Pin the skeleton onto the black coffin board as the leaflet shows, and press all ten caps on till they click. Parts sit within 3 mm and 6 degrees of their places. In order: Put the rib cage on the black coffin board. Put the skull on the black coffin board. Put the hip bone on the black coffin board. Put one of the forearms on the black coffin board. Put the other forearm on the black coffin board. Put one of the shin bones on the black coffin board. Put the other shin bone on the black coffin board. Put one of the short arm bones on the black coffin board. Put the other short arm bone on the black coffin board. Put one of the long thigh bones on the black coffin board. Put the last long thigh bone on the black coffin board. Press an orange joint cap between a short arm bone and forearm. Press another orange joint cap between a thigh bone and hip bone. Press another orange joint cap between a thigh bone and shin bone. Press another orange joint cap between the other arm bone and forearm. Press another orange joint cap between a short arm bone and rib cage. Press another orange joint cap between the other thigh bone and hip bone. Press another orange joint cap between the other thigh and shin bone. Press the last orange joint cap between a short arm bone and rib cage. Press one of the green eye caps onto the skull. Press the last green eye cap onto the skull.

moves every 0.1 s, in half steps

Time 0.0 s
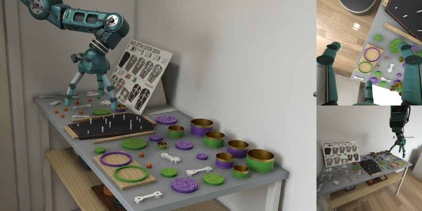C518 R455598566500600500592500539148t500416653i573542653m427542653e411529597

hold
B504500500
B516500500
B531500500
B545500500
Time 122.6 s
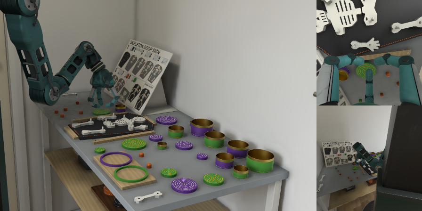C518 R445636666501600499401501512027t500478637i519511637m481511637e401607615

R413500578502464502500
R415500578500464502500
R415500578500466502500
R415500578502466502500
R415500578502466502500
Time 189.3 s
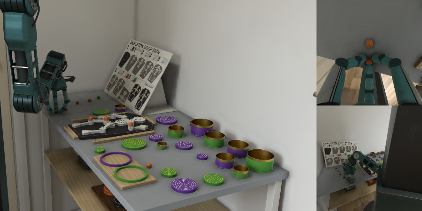C518 R396645676501600500533500406018t500482652i515509652m485509652e392610598

hold
Rt500505500i496498500m504498500
Rt500503499i495497498m504498498
Rt500510494i486492492m513492492
Rt500517490i478487485m521488485
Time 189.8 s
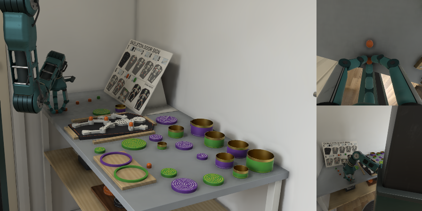C518 R396645676501600501533500406011t500486653i512507653m488507652e392610599

Rt500518489i477487483m523487484
hold
R500490498
R504474498
R516454497
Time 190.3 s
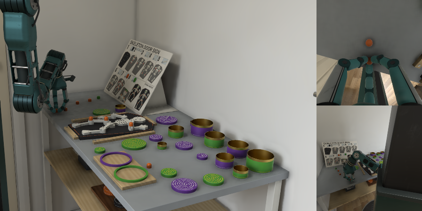C518 R396643676501600500533500406009t500487651i512507652m488507651e392610599

R532442493500502500500
R557454485500504500500
R578478477498506500500
R594494473498508500500
R600498473500508500500
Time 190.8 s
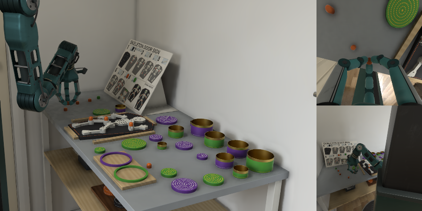C518 R409634672500600500530500405009t500487651i512507652m488507651e395610603

R602500471500508500500
R602500471498508498500
R602500471498508498500
R602500471500508498500
R600500473500508498500
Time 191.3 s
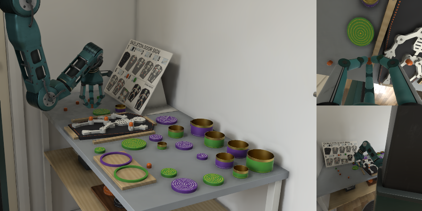C518 R439634664500600501522501403009t500487651i512507652m488507651e403609605

R596500473498508498500
R586500476500508500500
R570500480500506500500
R543500486
R522500494
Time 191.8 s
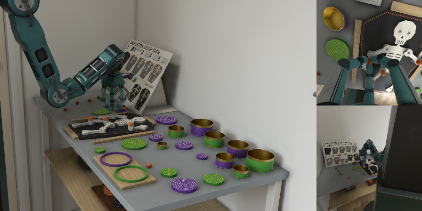C518 R459634659500600500517500401009t500487651i512507652m488507651e413606608

R508502497
R502504500500502498500
R500506500
hold
hold
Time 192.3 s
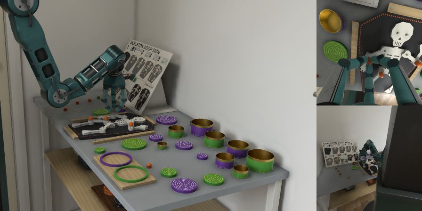C518 R460635659501600500516500401009t500487651i512507652m488507651e413606608

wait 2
R498504500
R500508502500498500500
R500510500
R500510500
R500512500
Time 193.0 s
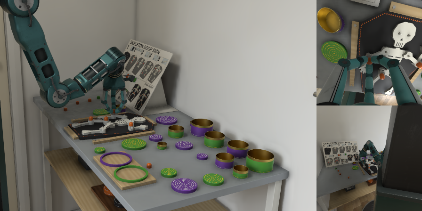C518 R460637659500600500517500401009t500487651i512507652m488507651e413606607

R500512500
R500512500
R500512500
R500516500
R500520500
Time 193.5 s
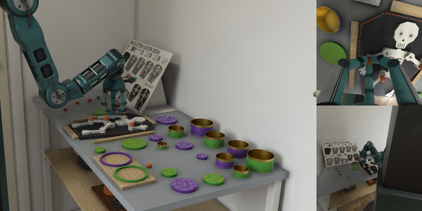C518 R460638659501600501517500401009t500487651i511507651m488507651e412606607

R500522500t500516491m522488486
R500524500
hold
hold
R500510500t500511494i485491492m515492492
R500498500t500503499i496498499m504498499
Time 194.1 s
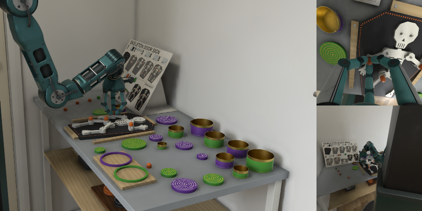C518 R459638659501600501517500401009t500487651i512507651m489507651e412607607

R502488500t500499500i501500500m499500500
R500480500t500499500
R496472504t500499499i501500499m500500499
R491474511
R483484532t500497501i502501501m498501501
